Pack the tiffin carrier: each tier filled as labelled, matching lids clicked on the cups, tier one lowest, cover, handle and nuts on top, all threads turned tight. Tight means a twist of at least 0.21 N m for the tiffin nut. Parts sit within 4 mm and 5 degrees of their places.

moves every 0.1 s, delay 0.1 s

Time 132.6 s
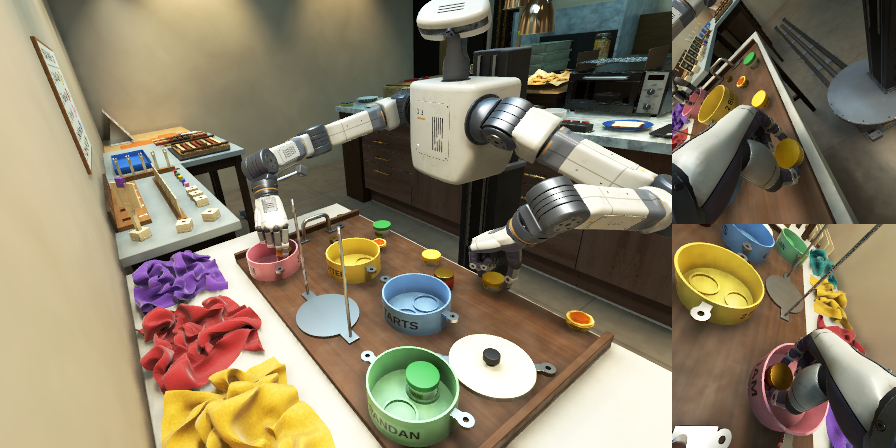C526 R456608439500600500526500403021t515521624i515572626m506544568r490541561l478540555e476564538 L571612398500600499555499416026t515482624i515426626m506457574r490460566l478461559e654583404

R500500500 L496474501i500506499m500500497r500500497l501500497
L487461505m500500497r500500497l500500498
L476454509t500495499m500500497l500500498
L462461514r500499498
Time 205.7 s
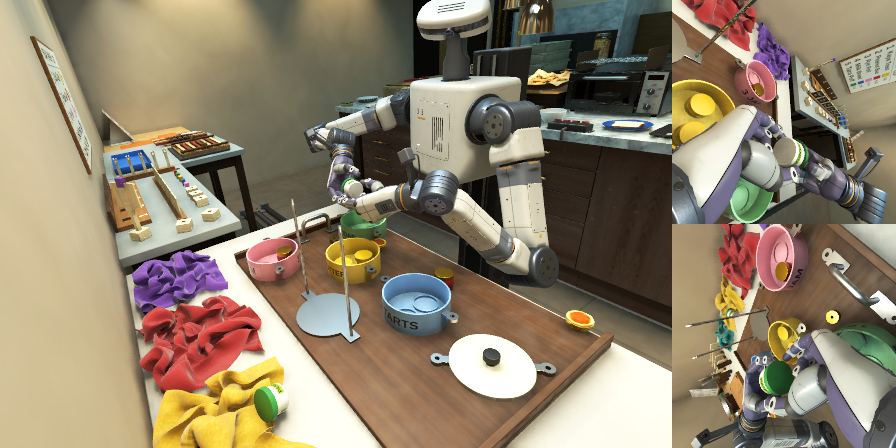C526 R501577456539495408452584475037t515511625i515583626m506543575r490540567l478539560e477571585 L504577450462500592584458535023t515480624i515427625m506455564r490458557l478459552e603625424

Rt500503500i500497500m500500499
Ri500498500
Rt500505499i500492499m500500499r500500498l500500499
Rt500507499i500491499m500500497r500500497l500500497
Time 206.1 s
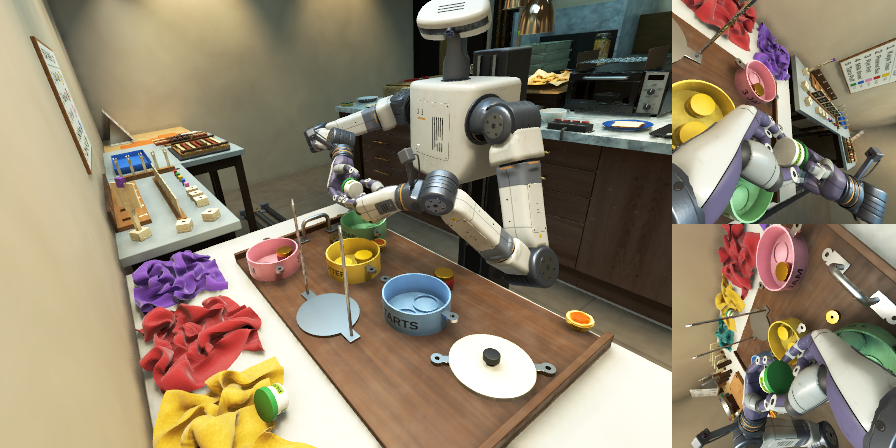C526 R502577456539495408452584475031t515515625i515578626m506543574r490540566l479539559e477571585 L504577450462500592584458535023t515480624i515427625m506455564r490458557l478459552e603625424

Rt501508499i501492499
Ri501492499m500500497r500500497 Lt499493499
Rm500500497r500500497l501501498 L500500500
Rm500500497l501501498
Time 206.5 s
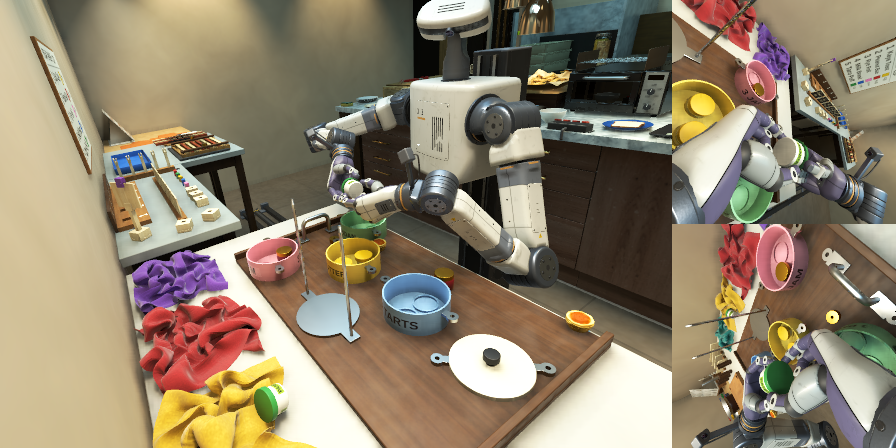C526 R501577456539495408452584475029t515516624i515576626m506544570r490540562l479539556e477571585 L504577450462500592584458535023t515480624i515427625m506455564r490458557l478459552e603625424

Rm500500497r500500497l501501498
Rm500500497l500500498 Lt500495499i501505499
Lt500498500i500502500
Rm500501498r500501498l500501498 Lt500501500i500499500
Lt500503500i500497500
Lt500505500i500495500
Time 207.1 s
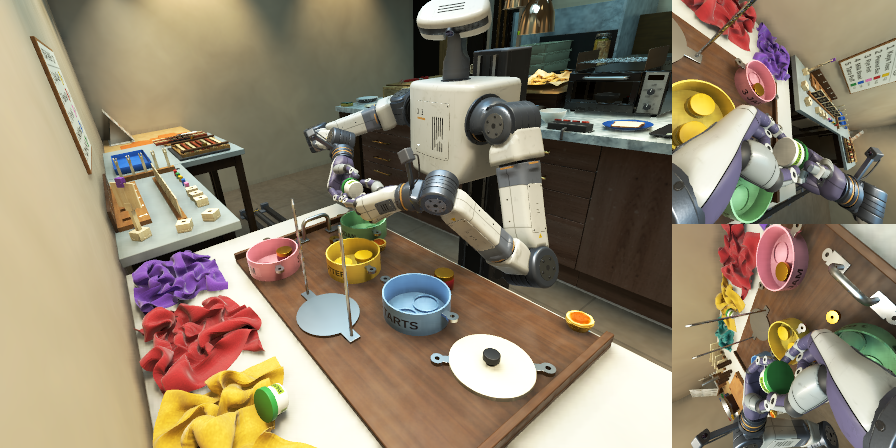C526 R501577456539495408452584475029t515516624i515576625m506544566r490540559l479540553e477571585 L504577450462500592584458535025t515481624i515427625m506455564r490458557l478459552e603625424

Rm500500499r499502499 Lt500507500i500493500m500501504r500501504l500501502
Lt500504500i500495500m500500506l501503503
Lm500500506l501503504
L501500498m500500506r500500502l501502503
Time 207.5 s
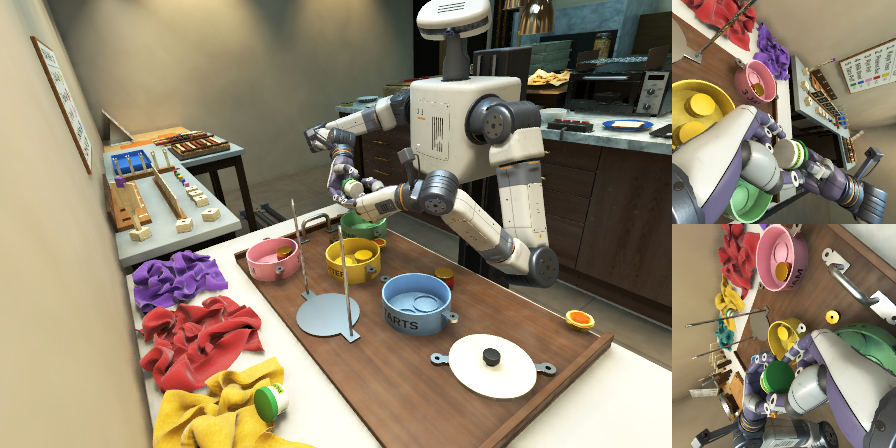C526 R502577456539495408452584475029t515516624i515576625m506544565r490542557l479541552e477571585 L504577450462500592584458535034t515487624i515420625m506456567r490459560l478460554e603625424

L504500490r500500502
L508500480m500501503r500500502l500500502
L511501471499499500500r500500502
L514500466496499500500m500500501r500500502
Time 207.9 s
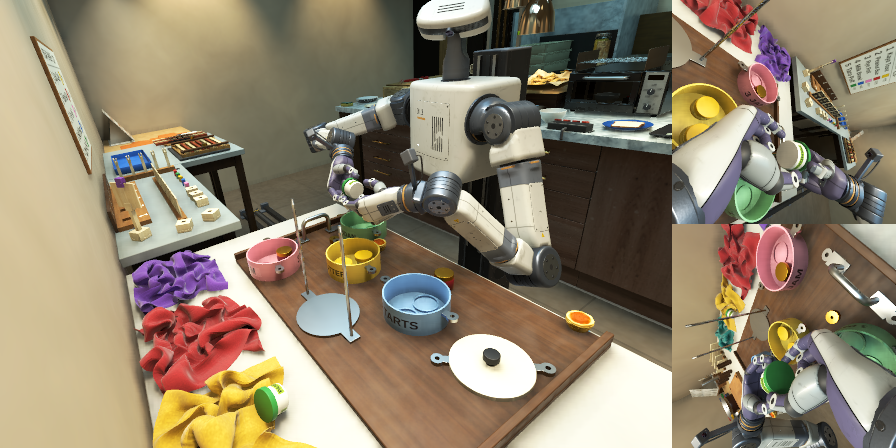C526 R501577456539495408452584475029t515516624i515576625m506544564r490542557l479541552e477571585 L506577447462500592584458535034t515487624i515420625m506456573r490459563l479462557e605625422

L518499459490498500500r500500502l500500501
R500500500500499501500 L521499452484496501500e518485478
R499500500499496505500e501501502 L523499448481495501500l500499501e519485480
R499501501499492510500e501501505 L522499447481495501500r500501501
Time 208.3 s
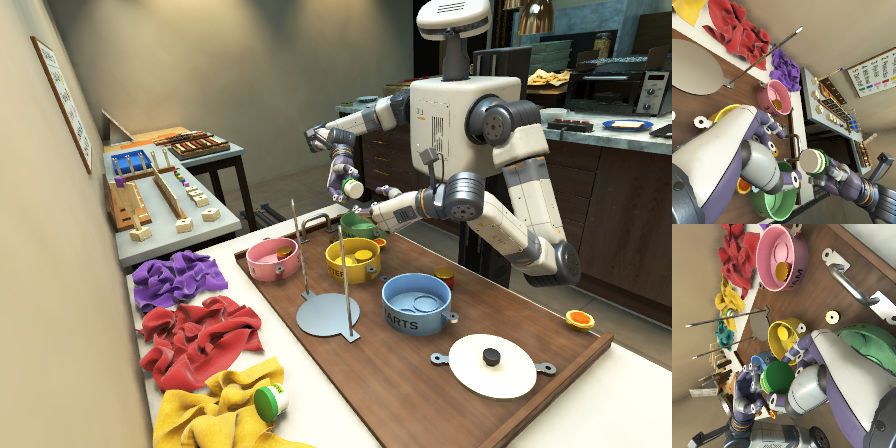C526 R501577456540495408451584475029t515516624i515576625m506544564r490542557l479541552e477571585 L513577431459511590583463542034t515487624i515420625m506456574r490459565l478462558e612620416

R498502502499487514500 L521500446481496501500l501499501
R498502502500484517500 L519502445482496501500
R497502502499483519500 L518503445482496501500
R498502502499482521500 L516504444481495501500
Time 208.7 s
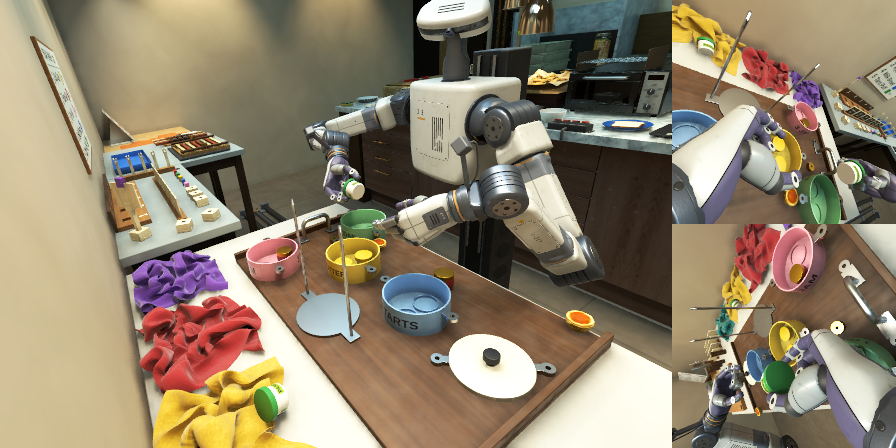C526 R501578457553502415443574466029t515516624i515576625m506544564r490542557l479541552e477568587 L521578410453533582580476555034t515487624i515420625m506456574r490460566l479461559e619614409

R498502502499481521500 L514505445481495501500
R498502502499481522500 L512507445482496501500
R499503502499480522500 L511508444482496501500
R500503502499480522500 L509509444482496501500
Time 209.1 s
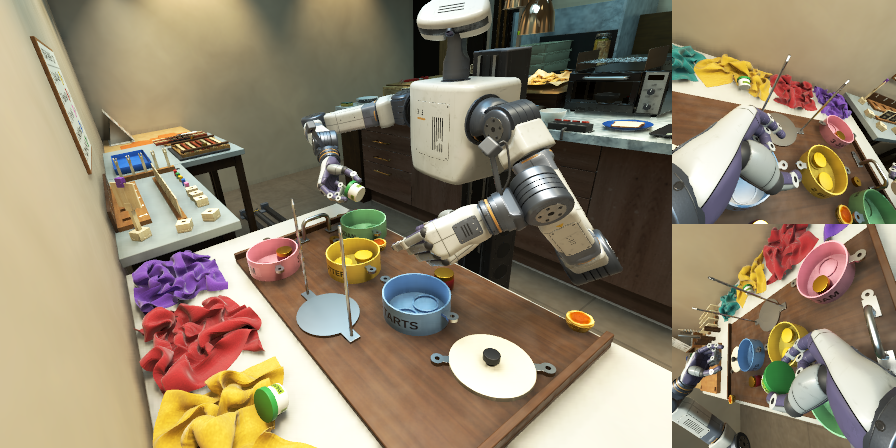C526 R501579459570518430435556449029t515516624i515576625m506544564r490542557l479541552e475561587 L527580388448551569576491564034t515487624i515420625m506456574r490460566l479461559e623610405

R500503502499481521500t500507499 L506509445481495501500
R499503502499481521500 L501510445481495501500
R500503502499481521500 L492511446482495501500
R500503501499481522500 L482513449484496501500
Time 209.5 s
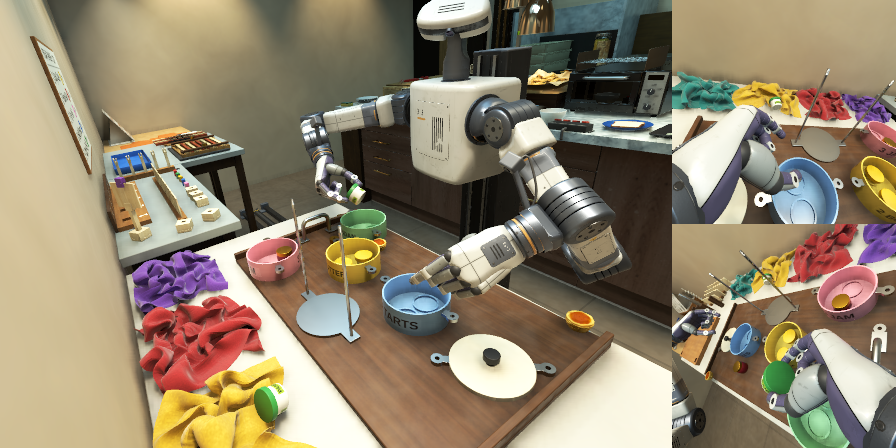C526 R501581460577538449437537431029t515516624i515576625m506544564r490542557l479541552e474560585 L530584365444565551573509568034t515487624i515420625m506456574r490460566l479461559e623606402

R501504501499481522500 L470513454486496501500
R501504502499481522500 L462514459488497501500
R501504502499481521500 L455514466489497501500
R501505503499481521500 L451515471489497501500
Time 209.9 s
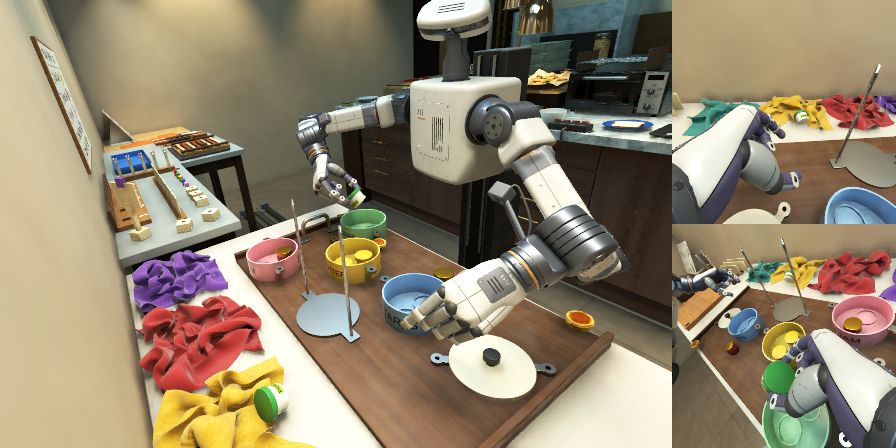C526 R501584461574559468449518416029t515516624i515576625m506544564r490542557l479541552e473560580 L521590346442573535570522568034t515487624i515420625m506456574r490460566l479461559e616602396

R501505503499481521500 L448516477490497501500
R502506503499481521500 L446517482492497501500
R502506503499481521500 L444518489495498501500
R503507503499481521500 L442519495
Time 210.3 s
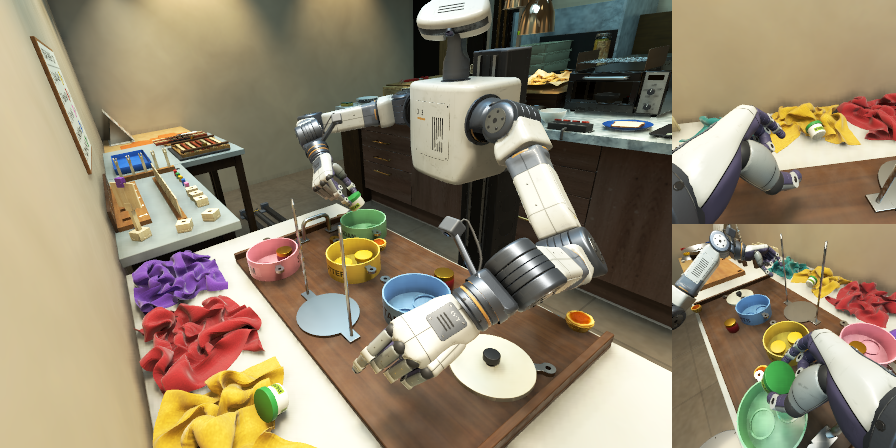C526 R501586463561578484469505405029t515516624i515576625m506544564r490542557l479541552e472559576 L502596335441577524567531567034t515487624i515420625m506456574r490460566l479461559e602599392

R503507503499481521500e498492490 L442519501
R503508504499481521500e498490491 L444518505
R503508504499481521500 L454515506
R504509504499481521500 L467511506
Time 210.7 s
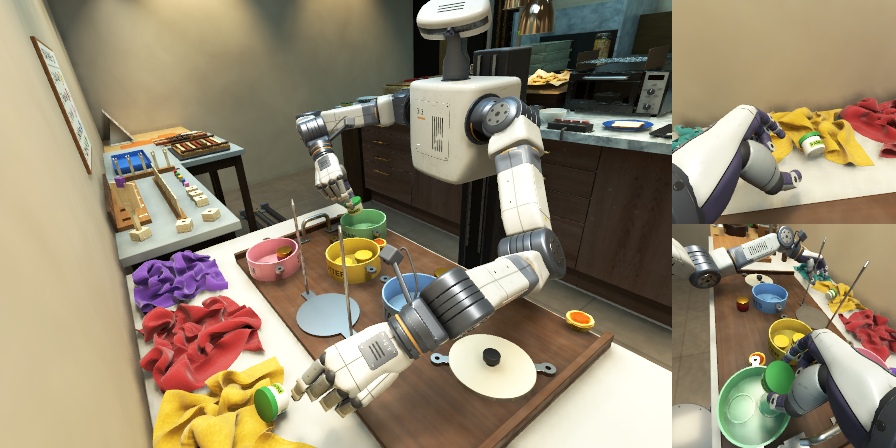C526 R502590465539592495494497400029t515516624i515576625m506544564r490542557l479541552e472556572 L481604332440577522567533567034t515487624i515420625m506456574r490460566l479461559e583597392

R504508504499481521500 L481505503
R504509504499483520500
R503507504499485517500
R502506503500488513500 L500499501
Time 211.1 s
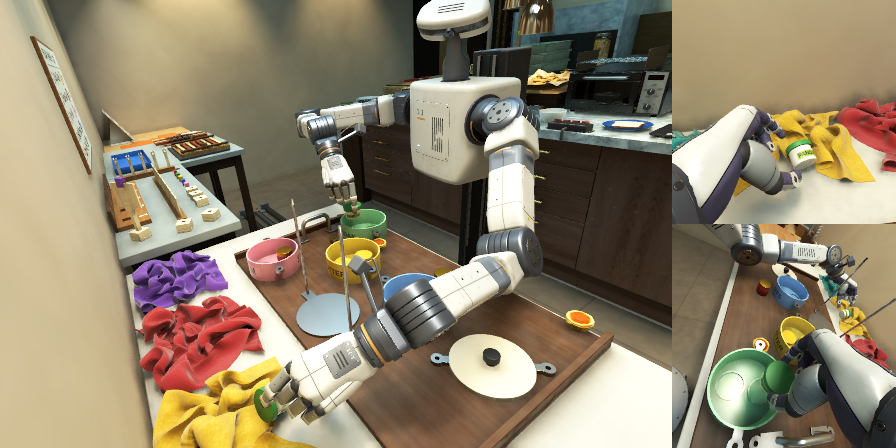C526 R502594467512599500520497402029t515516624i515576625m506544564r490542557l479541552e471554570 L472607333440577522567533567034t515487624i515420625m506456574r490460566l479461559e575596394

R501503502500493507500
hold
R500500500
hold
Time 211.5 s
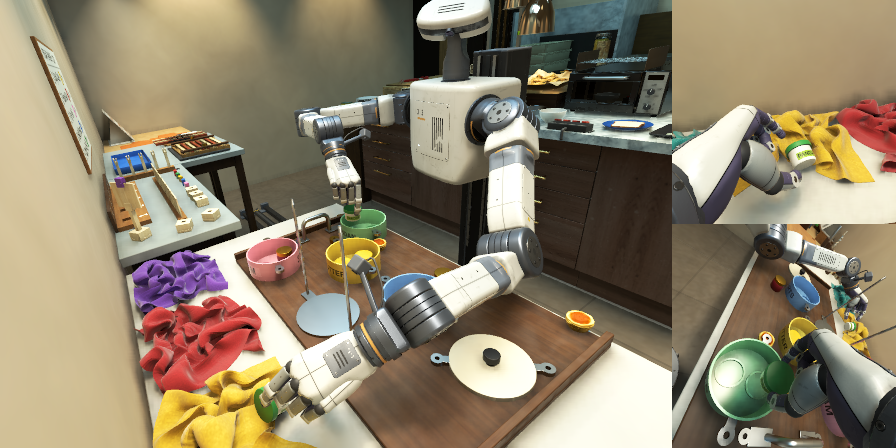C526 R502595467500600500531500405029t515516624i515576625m506544564r490542557l479541552e471553569 L472607334440577521567533567034t515487624i515420625m506456574r490460566l479461559e575597394

hold
hold
R500511500501500499500 L495506502500499499500t501498500i501502500
R500522500501500498500 L490511503t501493500i501507500m500500498r500500498l500500498
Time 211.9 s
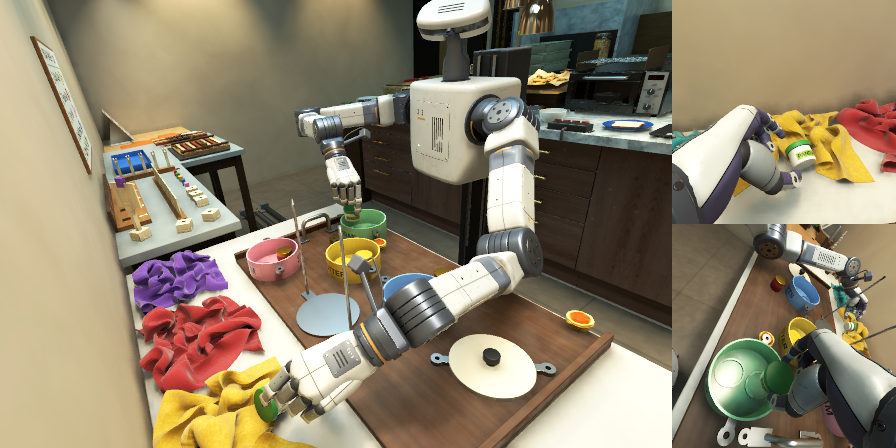C526 R502595467500600500531500405029t515516624i515576625m506544564r490542557l479541552e471553569 L472607334440577521567533567034t515487624i515420625m506456574r490460566l479461559e575597394

R500529500 L488514504t500498500i500502500m500500501r500499500l500501500
R500528500e501511501 L489513504t500494500i500506500m500500499r500500499l500500499
R501523500e501508500 L491513504t500499500i500502500m500500501r500500501l500500501
R500516500 L492510503t500495500i500506500m500500498r500500499l500499499
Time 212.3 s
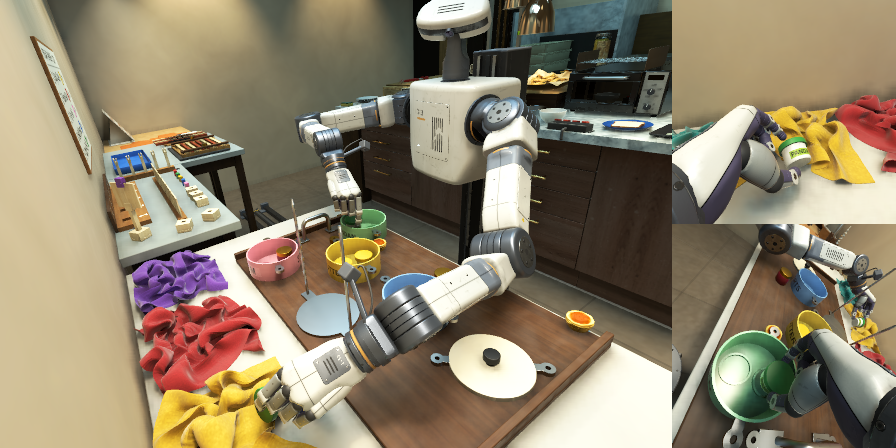C526 R502605467502600501531500405029t515516624i515576625m506544564r490542557l479541552e472558569 L468611335441578521566532567028t515483624i515424625m506456574r490460565l479461559e572597395

R500508500 L495506502t500501500i500499500m500500501r500500501l500500501
hold
R500501500 L500500500
hold
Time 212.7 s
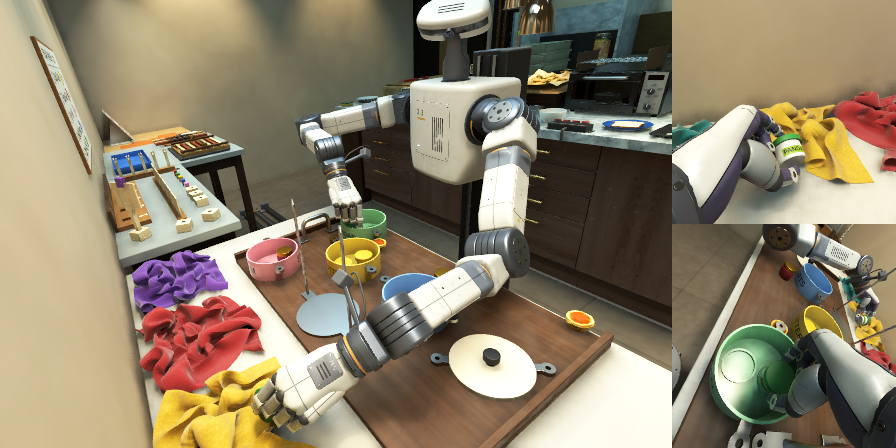C526 R502609467502600500531500405029t515516624i515576625m506544564r490542557l479541552e472560569 L466614336441578521566533567025t515481624i515426625m506457574r490460566l478461559e571597396

hold
Rt500504500i500496500 Lt500489500i500511500
Rt500501500i500500501 Lt500496500i500504500m500500499r500500499
Rt500498500i500502500 Lt500497500i500503500m500500499r499500500
Rt500496500i500504500 Lt500501500i500502500m500499500r500500501
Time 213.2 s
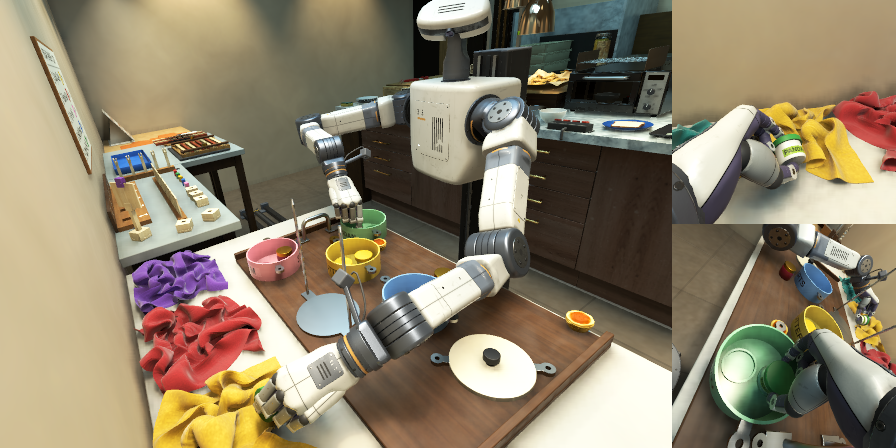C526 R502609467502600500531500405031t515515624i515577626m506544564r490542557l479541552e472560569 L466614336441578521566533567018t515477624i515430626m506456574r490460566l478461560e571597396

Rt500497500 Lt500495499i500507499m500500499r500500499l501500499
Ri500503500m500500501 Lt501493499i501509498m500500497r500500497l501500497
Rt501500500m500499505r500500502l500499502 Lr500500497
Rt500501500m500499507r501497504l500498505 Lt501493499m500500497r500500497
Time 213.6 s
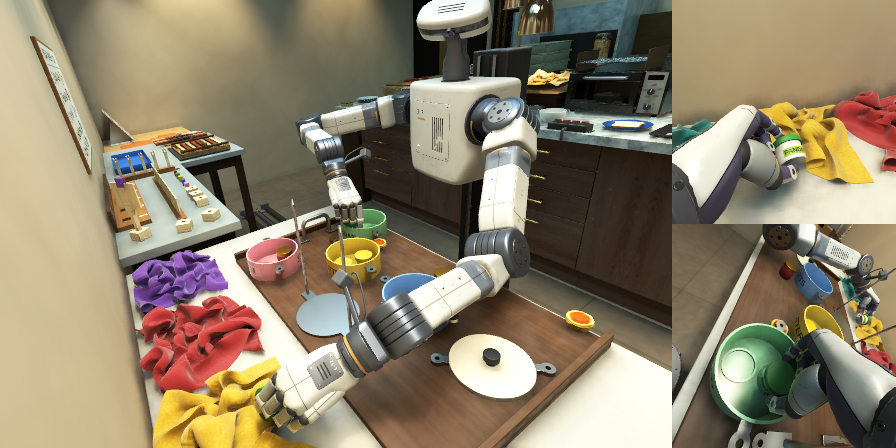C526 R502609467502600501531500405035t515512624i515580626m506544565r490542557l479541552e472560569 L466614336441578521566533568017t515477624i515432625m506456572r490460564l479461558e571597396

Rm500499507r500498506 Li500506499m500500497r500500497l501500497
Rm500500505l500500503 Lm500500497
Rr500500504l500500503 Lm500500497r500500497
Rr500500502 Lt500493499m500500497r500499497l500499498
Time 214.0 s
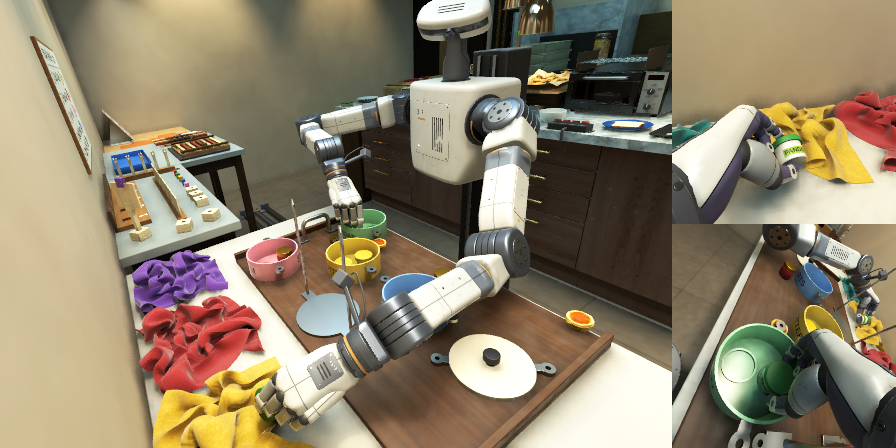C526 R502609467502600501531500405034t515513624i515581626m506543573r490540563l478539557e472560569 L466614336441578521566533568017t515476624i515432625m506456568r490460561l479461555e571597396

Rm500500501r500500502 Lm500500497
Rl501500501
Rr500500501 Lm500499498r500499499l500499499
hold
Lr500499499
Lr500499499
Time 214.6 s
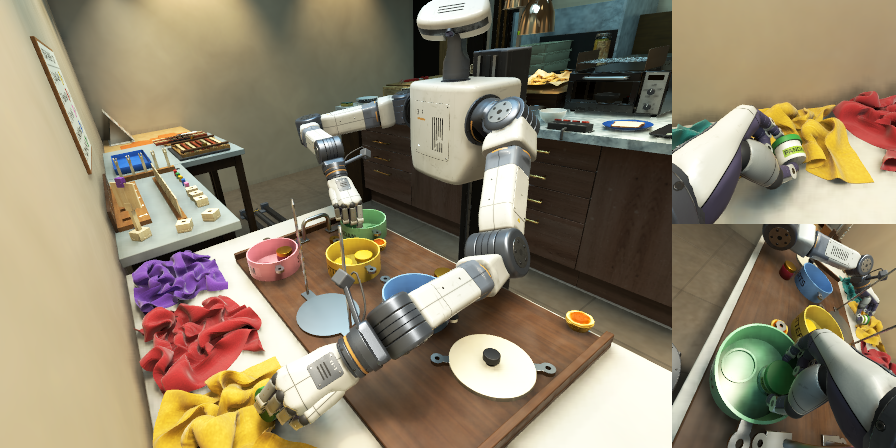C526 R502609467502600501531500405034t515513624i515581626m506543574r490540566l479539559e472560569 L466614336441578521566533568017t515476624i515432625m506455564r490458558l479459552e571597396

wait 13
Lt499493499
hold
hold
hold
Lt500493499
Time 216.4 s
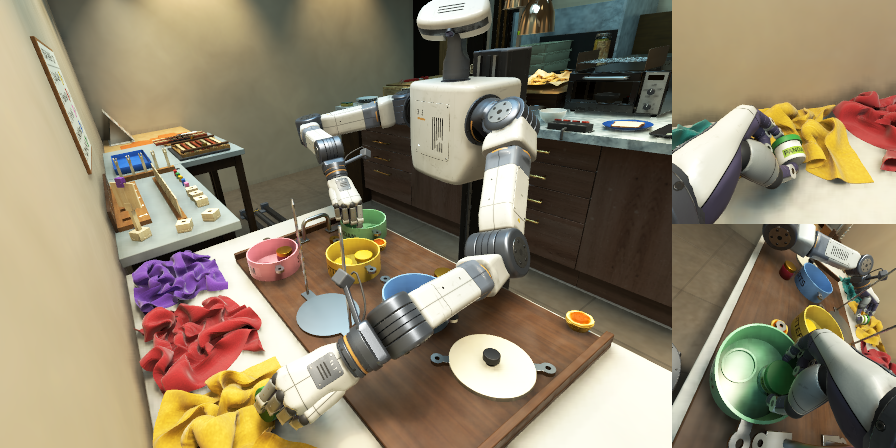C526 R502609467502600501531500405034t515513624i515581626m506543574r490540566l479539559e472560569 L466614336441578521566533568017t514476625i515432625m506455564r490458557l479459552e571597396

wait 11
Lt501493498
hold
hold
R500496500 L500496500501499500500
R500488500 L500489500t500494499
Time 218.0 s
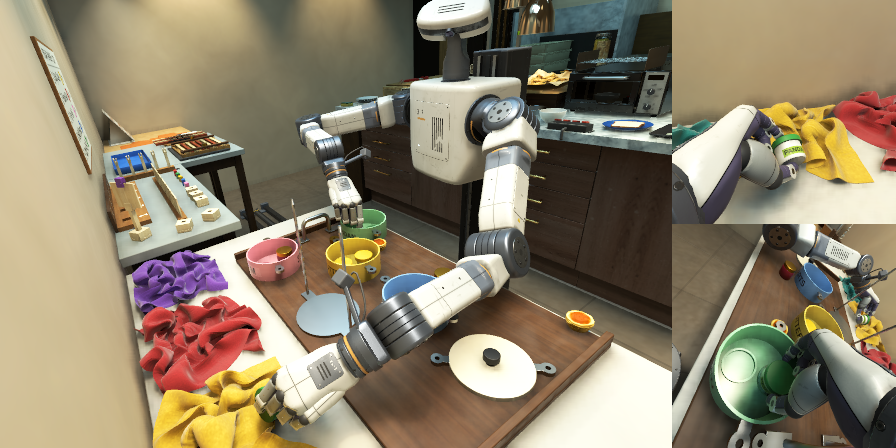C526 R502609467502600501531500405034t515513624i515581626m506543574r490540566l479539559e472560569 L466614336441578521566533568017t515476624i515432625m506455564r490458557l479459552e571597396

R500478500 L504483499
R500469500 L510479498
R501468500 L520479496
R500473500 L528478493t501493499
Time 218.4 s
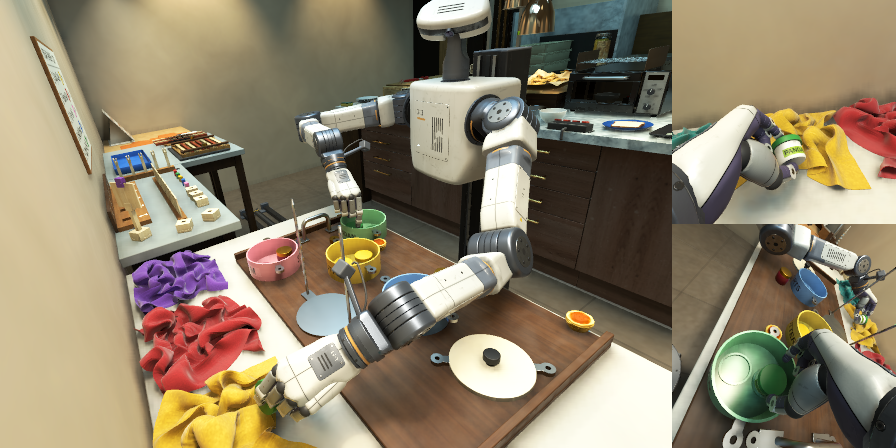C526 R502602467502600500531500405034t515513624i515581626m506543574r490540566l479539559e471556569 L467609336440578521566532568017t514476624i515432625m506455564r490458557l479459552e572597395

R500483500 L530482492
L524486494
L515491496
R500500500 L507496499
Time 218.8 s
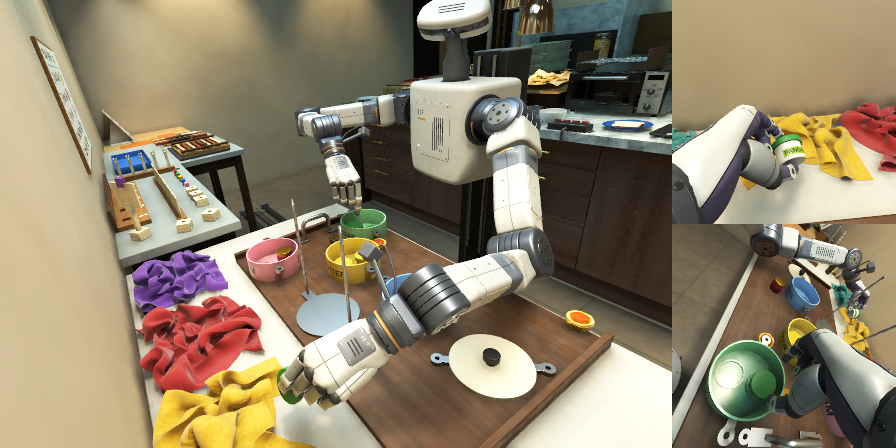C526 R502594467502600501531500405034t515513624i515581626m506543574r490540566l479539559e471553568 L478601333440577521565532569017t514476624i515432625m506455564r490458557l479459552e581597392

hold
hold
hold
hold
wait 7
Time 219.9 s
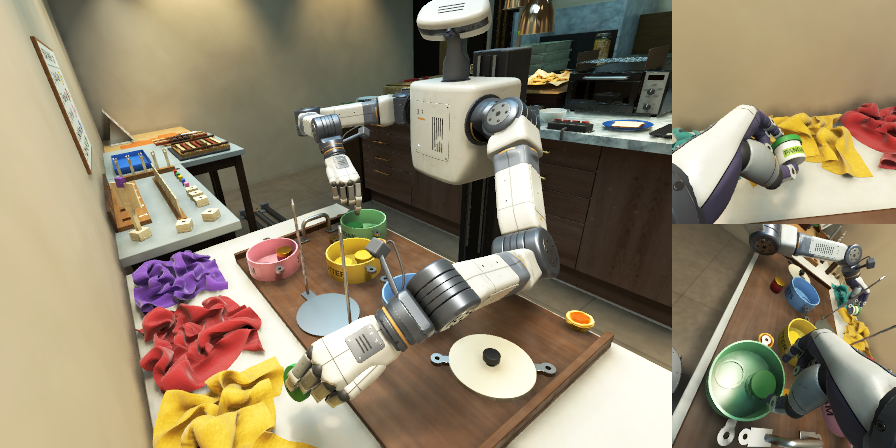C526 R502594467502600501531500405034t515513624i515581626m506543574r490540566l479539559e471553568 L480600333440578521566532568017t514476624i515432625m506455564r490458557l479459552e582597392

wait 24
R499498500500502499500t500495500i500505499 L511497499499501500500
R498495501499504497500 L524493498499502501500
R497491502497507495500i500504500 L539490497498503501500
R496488503496509493500 L547488500498504502500
R495486503495511492500 L550487506497506503500
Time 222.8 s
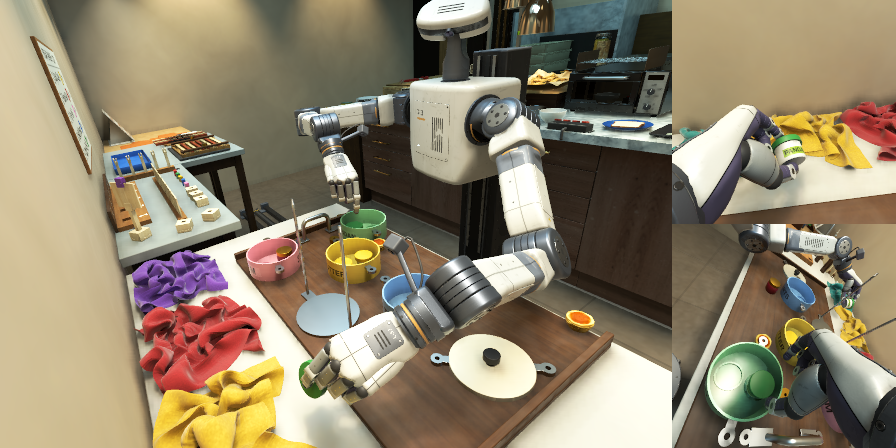C526 R501592467505600499526497404041t515509624i515585625m506543574r490540566l479539559e471553570 L488598332440577521567533566017t514476624i515432625m506455564r490458557l479459552e589598391

R494485502495512491500 L550487513496508504500e541510506
R495485501494512491500 L548488522495511506500
R495486501494513490500 L546489529494514507500
R496486500494513490500e503500513 L543490535493516507500
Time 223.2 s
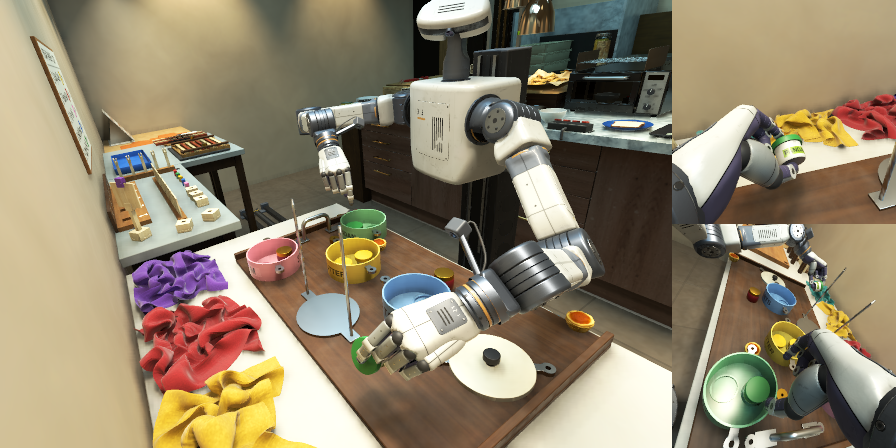C526 R500587468516598491510489401041t515508624i515586626m506543574r490540566l479539559e472553576 L507593337438575523571541558017t514476624i515432625m506455564r490458557l479459552e605601393

R497487500494513490500e503498513 L539490538493515507500
R497488499494512491500 L534491542493515507500
R498488498495513491500 L530492546493515507500
R498488496495513490500 L522491549492516508500
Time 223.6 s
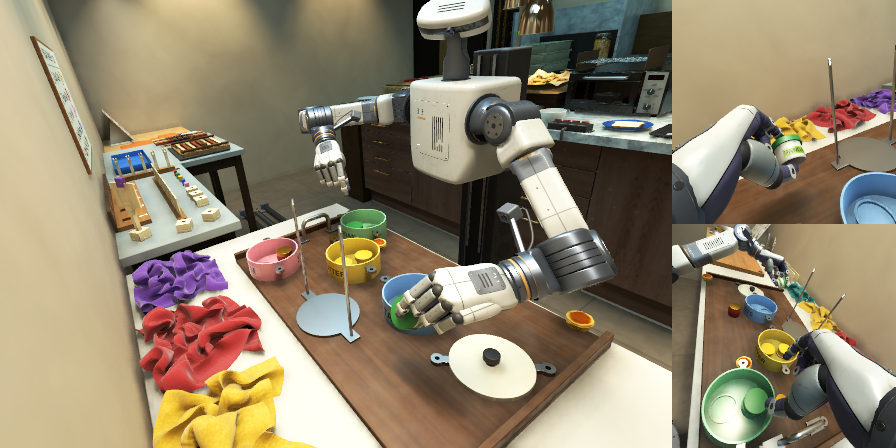C526 R499581467527594479491481402041t515508624i515586626m506543574r490540566l479539559e473553582 L522589352436572527576552539017t514476624i515432625m506455564r490458557l479459552e617608401

R498489496494513490500 L516492552492518509500
R499490496494513490500 L508493554492519509500
R500490495494513491500 L502494556492518509500
R500490494494513491500 L497494556492517508500
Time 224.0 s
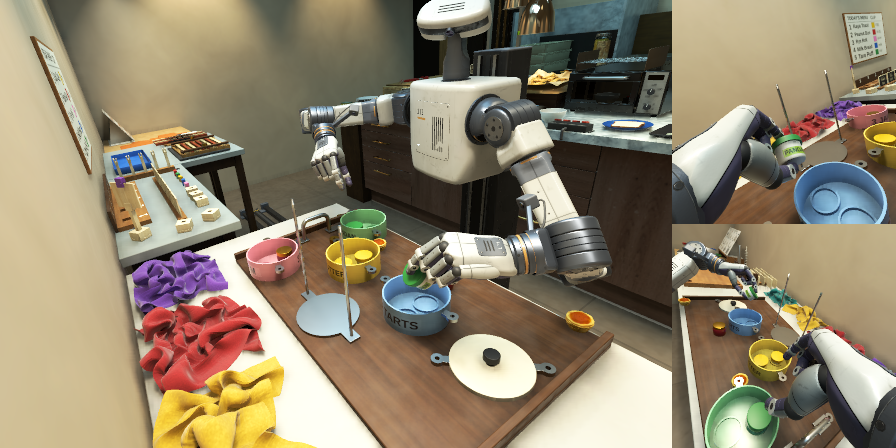C526 R499577465534588467471477407041t515508624i515586626m506543574r490540566l479539559e474554584 L528586372436569533576564515017t514476624i515432625m506455564r490458557l479459552e620614410

R501491494494512491500 L494495556492517508500
R501493495495511491500 L493495555492517508500
R501494495496509493500 L492495555492517508500
R501496496497507495500 L491495553492516508500
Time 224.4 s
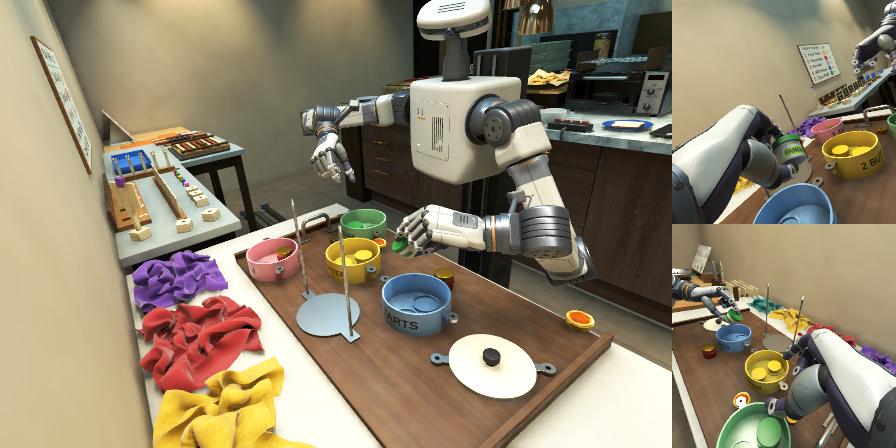C526 R499573463538581455454475415041t515508624i515586626m506543574r490540566l479539559e474557585 L526584394437566540569572490017t514476624i515432625m506455564r490458557l479459552e618619416

R501497497498505496500 L489495552493515508500
R500499498498503498500 L487496549494512507500
R500499499 L486496548495510505500
L485497546496508504500
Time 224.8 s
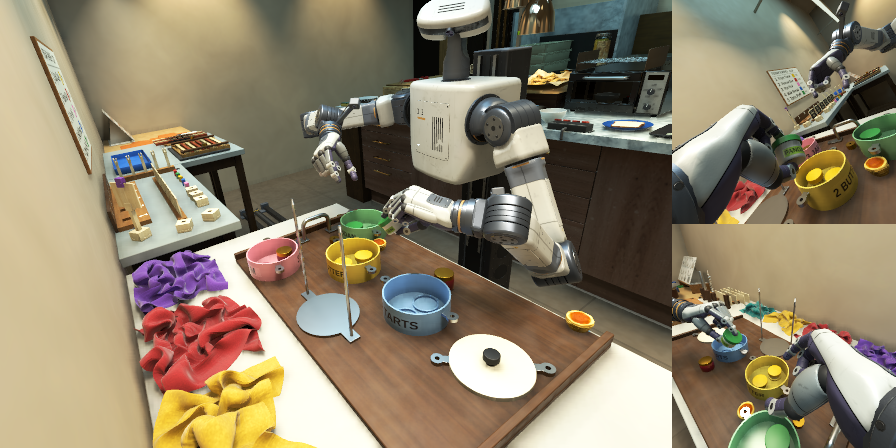C526 R499571461539577450446475420041t515508624i515586626m506543574r490540566l479539559e474558584 L522582415438565545558576470017t514476624i515432625m506455564r490458557l479459552e613622419

R500499500500500500500 L484497546497508504500
L483498544497507504500
L482498544497508504500e479506507
L481498544496508504500e476506507
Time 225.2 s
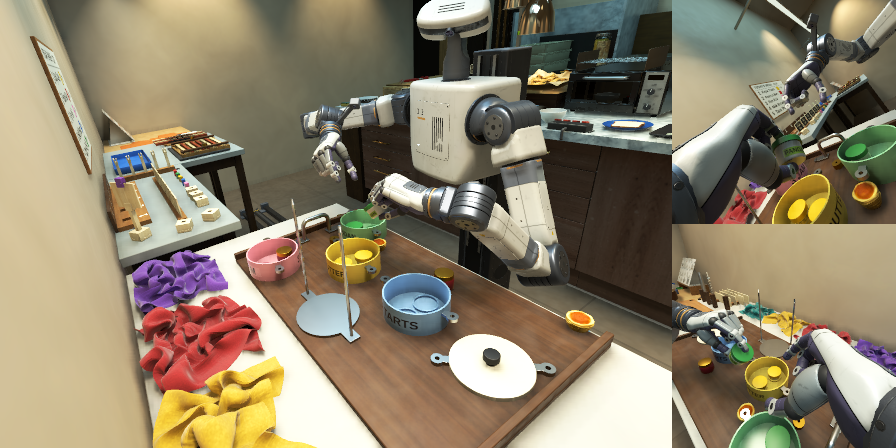C526 R499571461539577449446475420041t515508624i515586626m506543574r490540566l479539559e474559584 L515581433440564548550577460017t514476624i515432625m506455564r490458557l479459552e608624422

L481498543496508504500e475505507
L484499536497506503500
L488499529498505502500
L494499516
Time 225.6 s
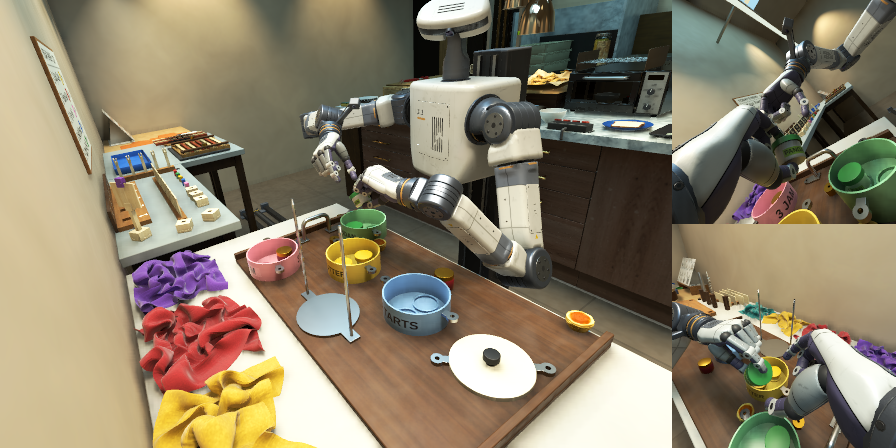C526 R499571461539577449446475420041t515508624i515586626m506543574r490540566l479539559e474559584 L507580449442564551542577451017t514476624i515432625m506455564r490458557l479459552e599626424

L498499506
L500500500500500501500
hold
hold
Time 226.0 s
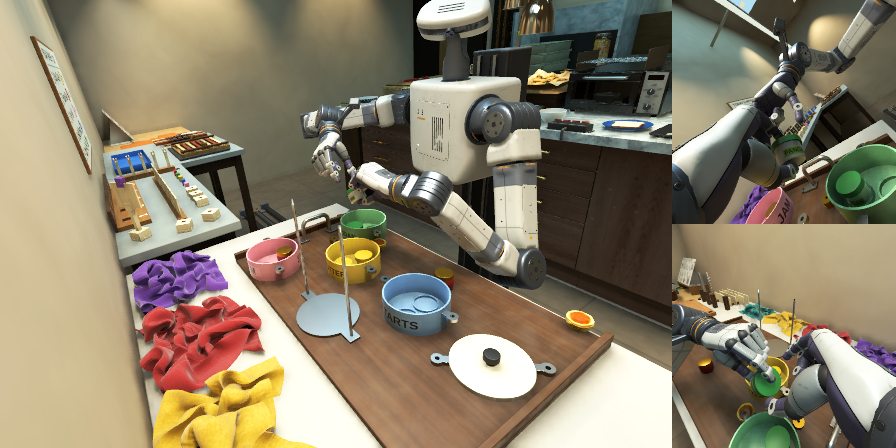C526 R499571461539577449446475420041t515508624i515586626m506543574r490540566l479539559e474559584 L506580453443564551540576449017t514476624i515432625m506455564r490458557l479459552e596626424

hold
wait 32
R503505496t500502500
R506510493t500506500i500496500m500500499r500500499l500500499
R508513491501500499500t500502500i500498500m500501500r500500501l500500501
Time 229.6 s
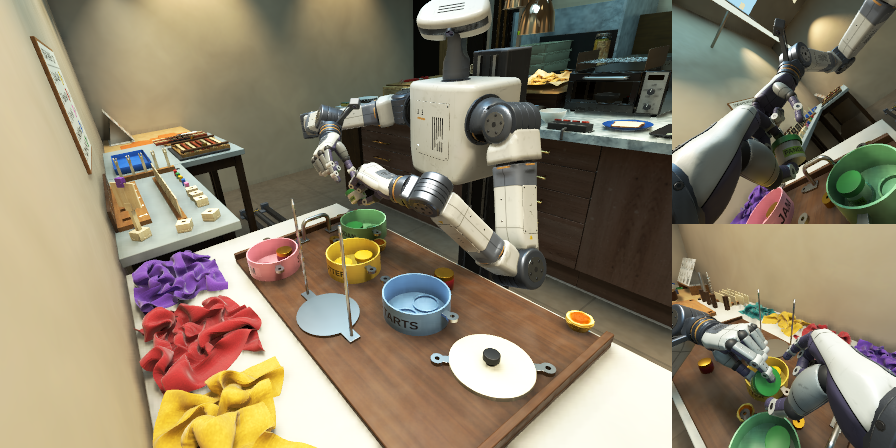C526 R499571461539577449446475420041t515508624i515586626m506543574r490540566l479539559e474559584 L506580453442564551539577449017t514476624i515432625m506455564r490458557l479459552e596626424

R507513491t500504500i500496500r500500499l500500499
R506511492t500498500i500500499m500500501r500500501l500500501
R506510494i500501500e499504493
Ri500501500
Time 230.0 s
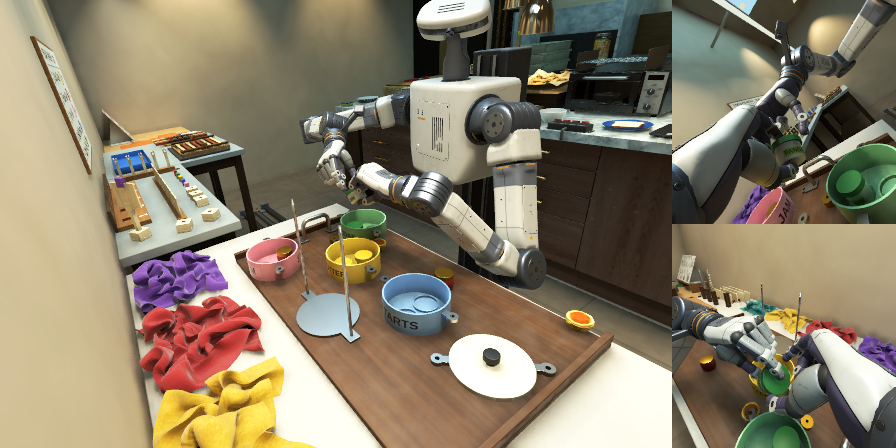C526 R502576457540577450446476420036t515512624i515582625m506544574r490540565l479539559e474563580 L506580453442564551539577449017t514476624i515432625m506455564r490458557l479459552e596626424

R502502499
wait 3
Rt500503500i500498500
Rt500505500i500495500
Rt500505500
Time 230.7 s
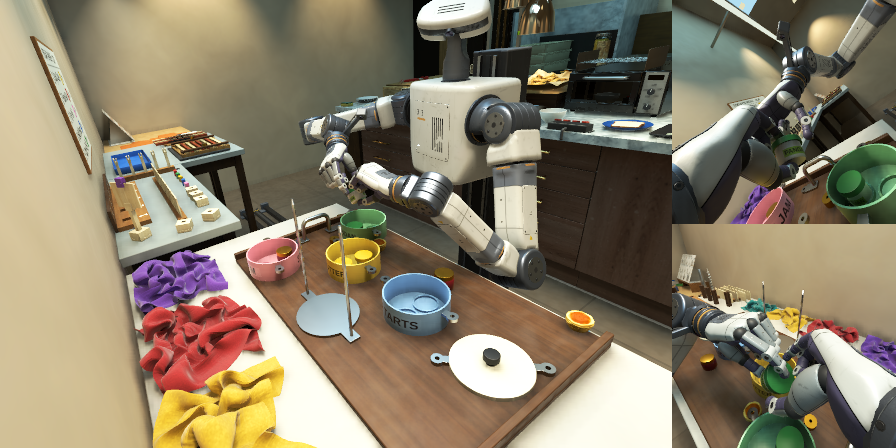C526 R503578457540577450445476420038t515510624i515583625m506543575r490540566l479539560e473563579 L506580453442564551539577449017t514476624i515432625m506455564r490458557l479459552e596626424

Rt500504500i500495500
Rt500504500i500495500
Ri500499500
Rt501500500i500499500
Rt501504500i501495500m500500499r500500499l500500499
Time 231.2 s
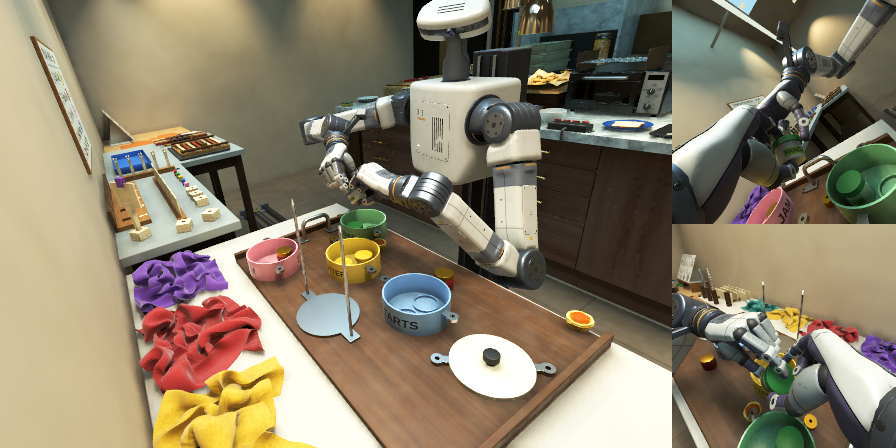C526 R503578456540577450445476420030t514516624i515578626m506543574r490540566l479539560e473563579 L506580453442564551539577449017t515476624i515432625m506455564r490458557l479459552e596626424

Rt501506499i501491499m500500497r500500497l501500497
Ri501492499
Rt500507499i500491499m500500497r500500497
Rm500500497r500500497l501500497
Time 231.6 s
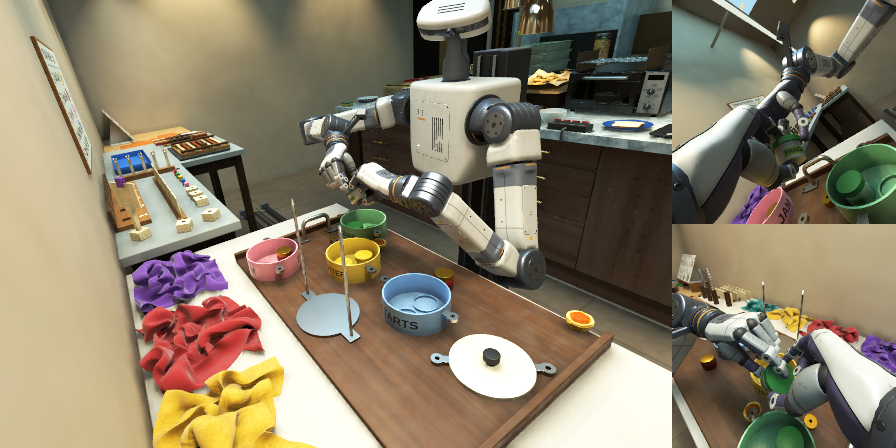C526 R503578456540577450445476420029t515516624i515577626m506543572r490540564l479539558e473563579 L506580453442564551539577449017t515476624i515432625m506455564r490458557l479459552e596626424

R500500500m500500497
Ri501492499m500500497r500500497
Rm500500497r500500497l500501498
hold
Rm500500497r500501498
Rm500501498l500501499
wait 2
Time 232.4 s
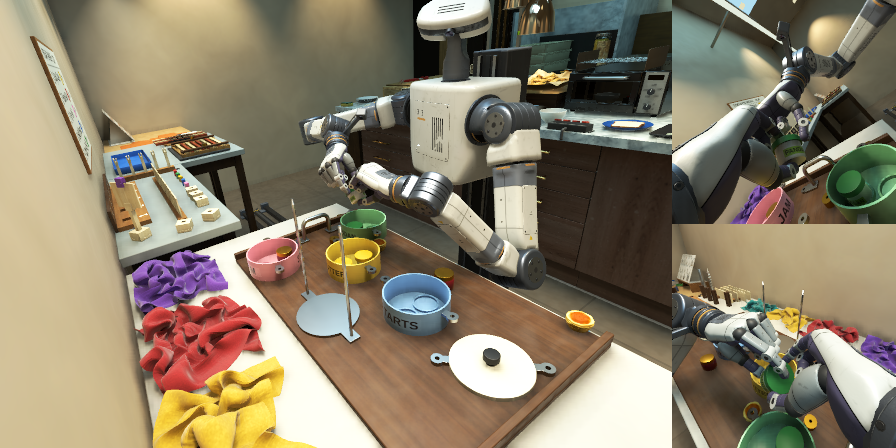C526 R503578456540577450445476420029t515516624i515577626m506544565r490541558l479541553e473563579 L506580453442564551539577449017t515476624i515432625m506455564r490458557l479459552e596626424

Rr499501499
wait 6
Lt499493499
hold
hold
Lt500493498
